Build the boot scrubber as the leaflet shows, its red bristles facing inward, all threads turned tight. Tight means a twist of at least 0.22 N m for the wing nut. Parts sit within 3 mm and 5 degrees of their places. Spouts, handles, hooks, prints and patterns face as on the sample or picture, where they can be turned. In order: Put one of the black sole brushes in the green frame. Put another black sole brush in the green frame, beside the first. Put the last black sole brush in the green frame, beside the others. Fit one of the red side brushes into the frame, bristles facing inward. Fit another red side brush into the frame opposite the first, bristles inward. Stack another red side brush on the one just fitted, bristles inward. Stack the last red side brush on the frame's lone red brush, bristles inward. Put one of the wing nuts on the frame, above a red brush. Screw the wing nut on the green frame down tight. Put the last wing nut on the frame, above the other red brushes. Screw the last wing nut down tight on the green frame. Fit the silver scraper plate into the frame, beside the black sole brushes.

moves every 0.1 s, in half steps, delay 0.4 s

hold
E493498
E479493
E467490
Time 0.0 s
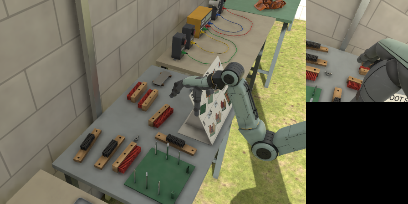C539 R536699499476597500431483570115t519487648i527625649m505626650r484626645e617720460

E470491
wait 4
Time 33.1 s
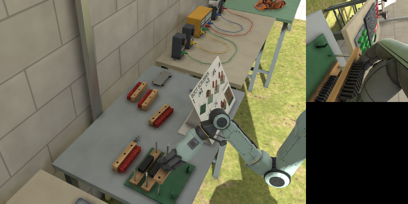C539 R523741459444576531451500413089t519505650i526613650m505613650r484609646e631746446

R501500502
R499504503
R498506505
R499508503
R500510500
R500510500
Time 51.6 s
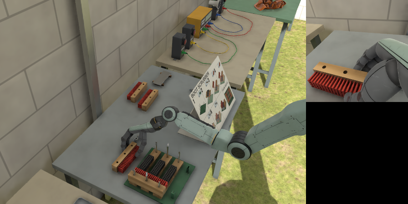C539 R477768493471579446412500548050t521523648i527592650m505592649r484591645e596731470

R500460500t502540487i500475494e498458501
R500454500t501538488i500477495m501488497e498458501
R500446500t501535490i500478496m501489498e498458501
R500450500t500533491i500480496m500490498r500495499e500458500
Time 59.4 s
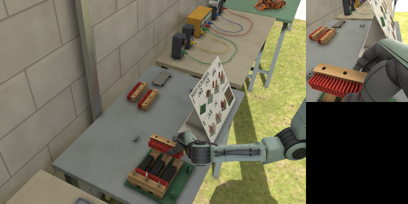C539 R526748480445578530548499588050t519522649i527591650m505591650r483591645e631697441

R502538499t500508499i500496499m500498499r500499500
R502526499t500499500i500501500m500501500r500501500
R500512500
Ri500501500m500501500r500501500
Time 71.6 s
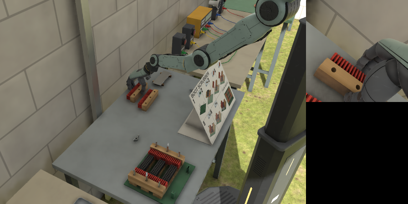C539 R478769615500600500409500541049t521523649i527591650m505591650r484591646e563674553

R507432464504476505500t500528493i500483497m501492498r500496499
R510436451507470506500t500527494i500484497
R511440433509462509500t499526494
R514442416508456512500m500492498
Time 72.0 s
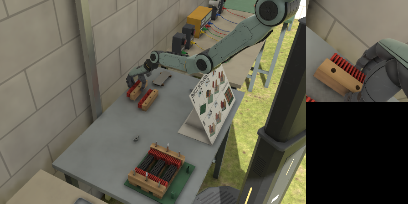C539 R478760614499600501407499537050t520522649i527591650m505591650r484590646e568680547

R519446403506452513500t500528493
R524452394505452511500t500532492i500482497m500491498
R525460389503452512500t501535490i500480496m500490497r501495499
R525466389501452511500t501537489i500479495m500489497
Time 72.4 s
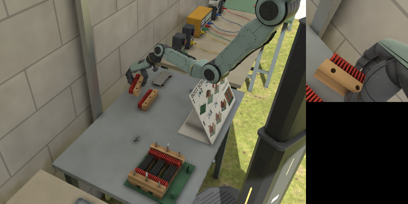C539 R480746601492599506401491512050t520522649i527591650m505591650r484590645e578688537

R527472388500456509500
R529478387499458507500t501536490
R532482384498460505500i500479496
R533484385497462504500t500535490i500480496
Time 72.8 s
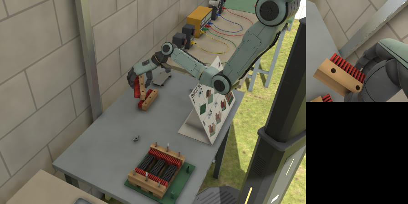C539 R485736578480598506405483475050t520522649i527591650m505591650r484590645e587693527

R535488385498464501500t500533491i499482496m501491498
R535492386497466499500t500531492i499482497r500496499
R537496386498468496500t500530493i500483497
R538500387499472494500m500492498
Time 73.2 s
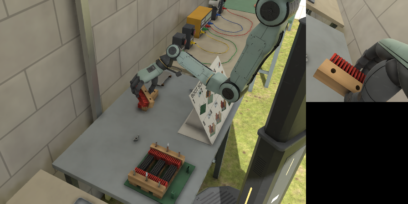C539 R492731553474597500418478447050t520522649i528591650m505591650r484590645e595696518

R540502387501476493500t499529493i500484497
R541504388500478491500t499528493
R545510389502480486500
R545514393504482485500t500530493i500483497
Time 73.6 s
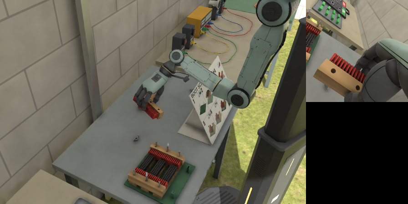C539 R500729527476597495433480429050t520522649i527591650m505591650r484591645e602697510

R541516404506486484500t501532492i500482497m500491498
R538518416506490484500t501533491i500481496m500490498
R532518432505492487500
R524518451504494489500
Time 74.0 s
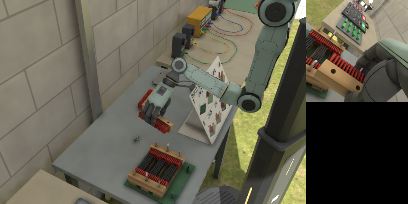C539 R510731503486599495443487418050t519522649i527591650m505591650r484591645e611697506

R513518472503496492500t500532492i499482497
R506516489500496496500
hold
Rt501530493m501491498
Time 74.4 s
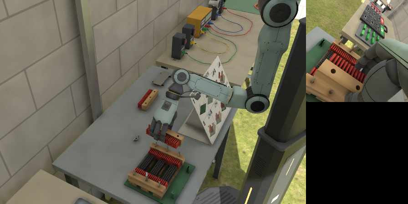C539 R518735486497600500449498414050t519522649i528591650m505591650r484591645e614697506

hold
Rt500529493i500483497
R500500500t500528493i500484497
R500502500499498498500m500492498r500496499
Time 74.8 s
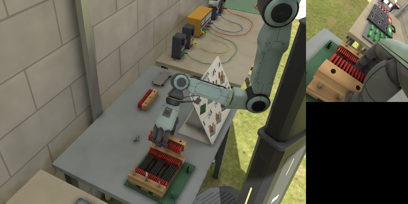C539 R519738484500600500451500413050t519522649i527591650m505591650r484591645e614697506

R500504500496494497500
R500506500t501530493i500483497m500491498
R500508500
R500508500
R500508500
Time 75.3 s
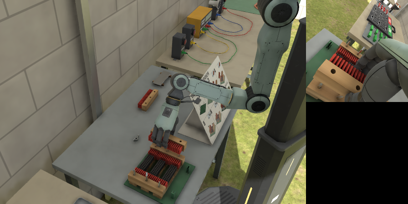C539 R519738483501600499452500412050t519522648i527591650m505591650r484591645e613697506

R500508500
R500510500
R500510500
R502510499
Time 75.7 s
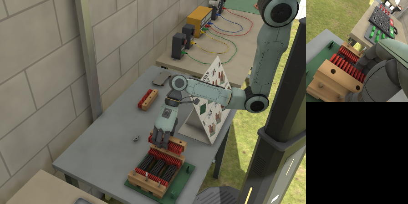C539 R519740483501600498453499412050t519522649i527591650m505591650r484591645e613697506

R502510499
R500508500
R500508500
R500510500
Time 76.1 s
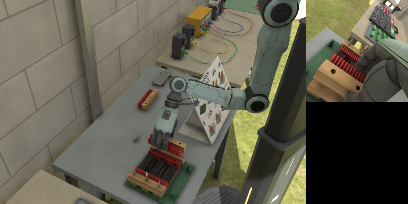C539 R519743483501600498453499412050t519522649i527591650m505591650r484591645e613697506

R501512502
R500498500t501531492i500482496
hold
hold
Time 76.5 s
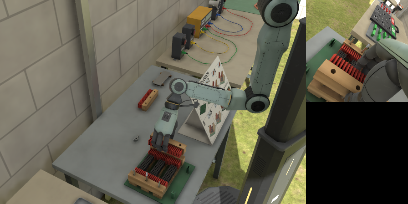C539 R519744483501600498453499412050t519522649i527591650m505591650r484591645e613697506

hold
hold
hold
R500500500t501533491
